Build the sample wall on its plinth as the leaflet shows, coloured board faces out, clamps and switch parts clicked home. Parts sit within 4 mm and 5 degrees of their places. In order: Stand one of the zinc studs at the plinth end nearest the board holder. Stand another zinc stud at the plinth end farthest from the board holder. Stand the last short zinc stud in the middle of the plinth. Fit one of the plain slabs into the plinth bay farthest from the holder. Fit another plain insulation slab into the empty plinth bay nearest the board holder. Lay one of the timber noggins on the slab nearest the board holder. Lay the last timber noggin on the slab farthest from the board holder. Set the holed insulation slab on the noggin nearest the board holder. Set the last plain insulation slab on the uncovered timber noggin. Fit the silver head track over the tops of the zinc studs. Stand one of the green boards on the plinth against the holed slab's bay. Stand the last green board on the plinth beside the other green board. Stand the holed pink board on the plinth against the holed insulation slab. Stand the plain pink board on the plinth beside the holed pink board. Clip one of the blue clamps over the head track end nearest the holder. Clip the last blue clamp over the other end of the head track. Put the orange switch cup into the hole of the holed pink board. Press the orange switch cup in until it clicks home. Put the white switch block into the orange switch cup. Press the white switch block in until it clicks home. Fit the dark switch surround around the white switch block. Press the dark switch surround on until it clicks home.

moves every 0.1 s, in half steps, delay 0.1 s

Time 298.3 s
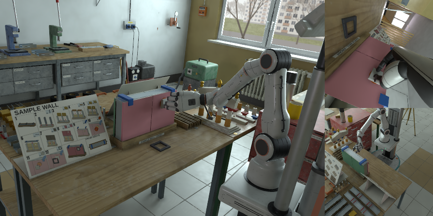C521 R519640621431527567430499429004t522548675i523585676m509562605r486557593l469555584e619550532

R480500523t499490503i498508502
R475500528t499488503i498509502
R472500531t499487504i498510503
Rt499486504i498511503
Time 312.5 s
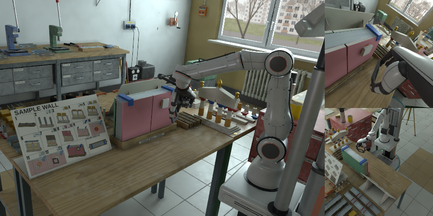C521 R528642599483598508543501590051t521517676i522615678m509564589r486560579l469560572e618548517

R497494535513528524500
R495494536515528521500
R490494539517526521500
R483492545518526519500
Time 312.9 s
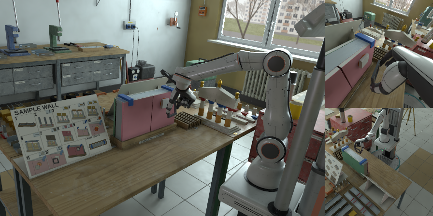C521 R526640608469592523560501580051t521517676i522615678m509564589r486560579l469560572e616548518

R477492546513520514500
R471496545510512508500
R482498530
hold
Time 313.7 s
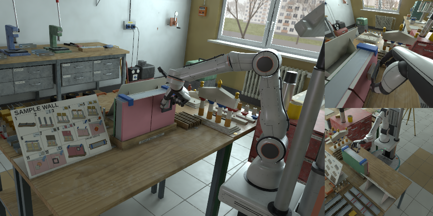C521 R520639619464587535570500571051t521517676i522615678m509564589r486560579l469560572e608550523

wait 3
R502498498
hold
Rt502512499i500489499r500501500
hold
hold
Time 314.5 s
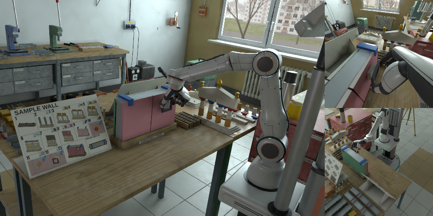C521 R520639619464587535570500571051t521517676i522615678m509564589r486560579l469560572e608550523

R500498502498500500500
R499498506494502501500
R500498508493502504500
R499496506495500503500
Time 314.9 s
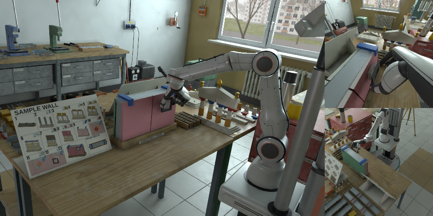C521 R520639619464587533571502571051t522517676i521615678m509564589r486561579l469560572e608550523

R500496502
Rt499512499
R498498502
R495498507
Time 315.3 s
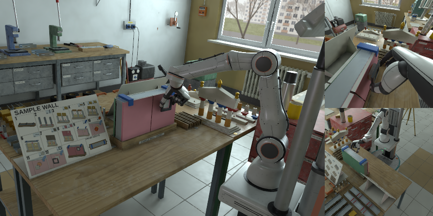C521 R519639620463587531571505571051t522517676i521615678m509564589r486561579l469560572e607550524

R495498507
R495498507
R497500505
R497500505
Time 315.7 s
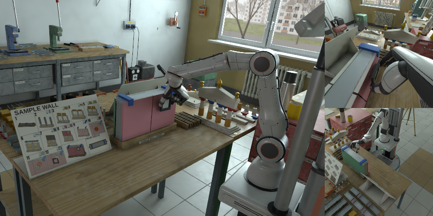C521 R518639622463588531571505571051t521518676i521615678m509564589r486561579l469560572e606551525

R497500505
hold
R500498502
hold
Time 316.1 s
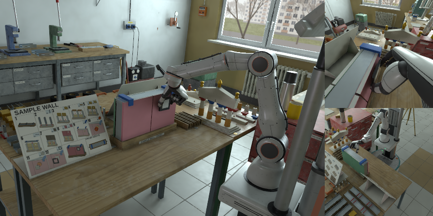C521 R517639623463588531571505571051t521518676i521615678m509564589r486561579l469560572e605551526

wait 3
Rt500506500i501494500
Rt499500500i500499500
Rt500499500i500501500
Rt500499500i500502500
Rt500498500i500502500
Rt500497500i500503500
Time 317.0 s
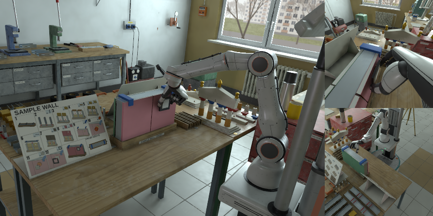C521 R517639623463587531571505571054t521515677i521618678m509564589r486561579l469560572e605551526

Rt500495500i500505500m500498506r500500504l501498504
Ri500504500m500499508r500499506l500498504
Rm500499508r500495507l501497508
Rt501499500m500500509r500497508l500499505
Rm500499508r500501505l500500504
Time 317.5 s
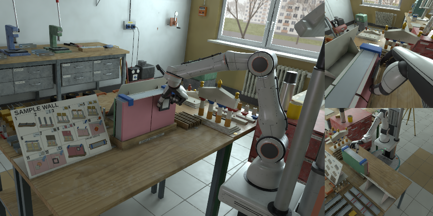C521 R517639623463587531571505571060t521511677i521622678m509563597r486559585l469557577e605551526

Rr500501505l500500502
Rm499500503l501500502
Rl501500502
Rm500500501r500499502l501500502
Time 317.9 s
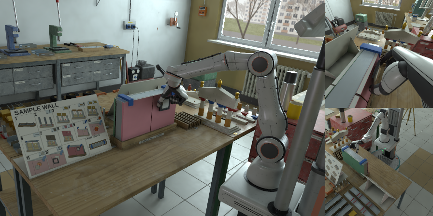C521 R517639623463587531571505571060t521511677i521622678m509562605r486558592l469557582e605551526

R509498492l500499502
R521498481
R521496481l500499501
R512496491
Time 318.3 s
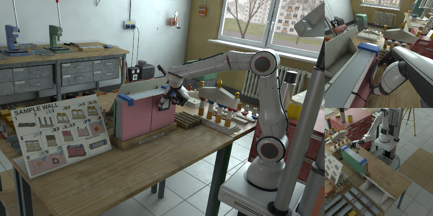C521 R519639620463587531571505571060t521511677i521622678m509562605r486557594l469556584e607551524

hold
R502500500
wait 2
Rt500506500i500493500
Rt500512500i500488500
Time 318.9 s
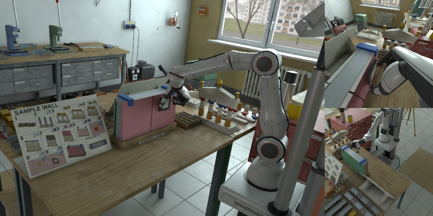C521 R520639620463587531571505571060t521511677i521622678m509562605r486557594l469556584e608550524

Rt500512500i501487500
Rt500511500i501488500
Rt500509500i500489500
Rt500509500i500496500
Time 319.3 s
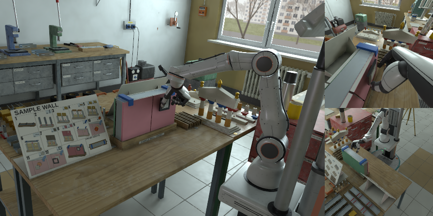C521 R520639620463587531571505571038t522524677i522606678m509562605r486557594l469556584e608550524

Rt500502500i500496500
Rt500503500
Rt500504499i500495499m500500499r500500499l501500500
Rt501520496i502481496m500500496r500501496l501500498
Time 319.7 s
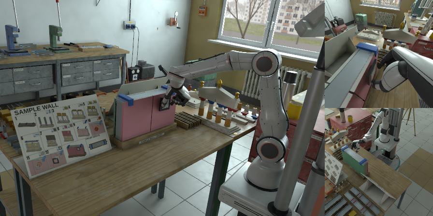C521 R520639620463587531571505571030t521530677i522601678m509562605r486557594l469556584e608550524

Rt500502500i500499500m499500500r499500500l501500500
Rt501514498i501488498m500500499r500500498l500500498
R498500502500502498500t499490502i498510502m500500503r500500502l500500502
R490500508
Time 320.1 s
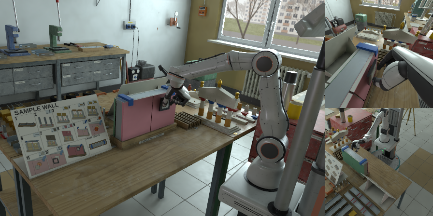C521 R520639620463588531571505571012t522543675i523591676m509561604r486557592l470556583e608550524

R484500514502500498500
R487498515503500497500
R487500515503500497500
R485500515i500502501
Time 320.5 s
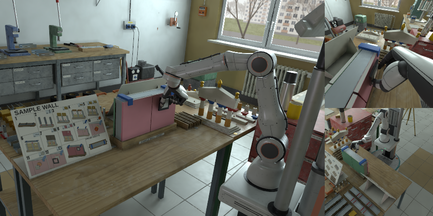C521 R517639623466588532571502570027t519532676i521599677m509562606r486557594l470556585e604552526

R481502518504498499500t503500500
R476502523t504500501i501502501
R475504526t506500501
R475504528t507499501i502502501
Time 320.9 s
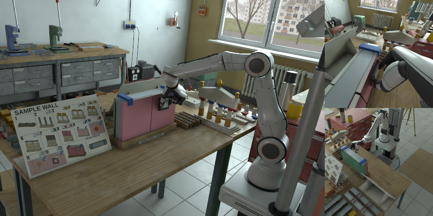C521 R516639623468589533573501568026t517533676i520600678m509561606r486557594l470556585e601553527

Rt508499501i502502501
R477504527505492503500t509499501
Rt511499501
Rt512498501i503503501
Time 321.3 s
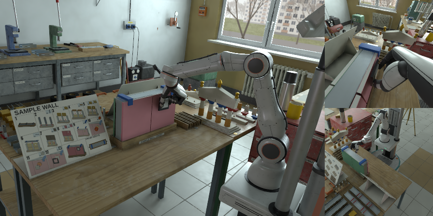C521 R516639623469589532574501568026t516533676i520600678m509561606r486557594l470556585e600553528

R487504517505492505500t513493500i503509501
R506500501502492508500t514486500i504515501
R518500488500494508500t515484500i504518501
R521498481t512485501i502515501
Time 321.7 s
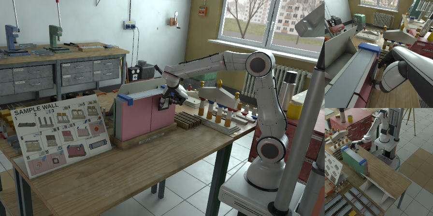C521 R517639622466589531572503569038t523526676i523609678m509562606r486557594l470556585e603552527

R517498484t506491500i499501500
R510498492t496500500i497495499
Rt491505500i497493499
Rt491506500
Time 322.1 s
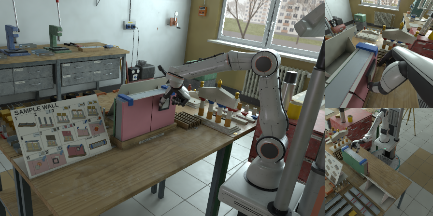C521 R520639620464588531571504570049t529517676i522613678m509562606r486557594l470556585e607550524

Ri500498500
Rt498502500
hold
hold
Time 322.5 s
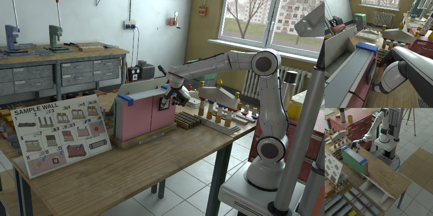C521 R520639620464588531571504570043t521522677i521611678m509562606r486557594l470556585e607550524

hold
hold
R517492484
R534488468
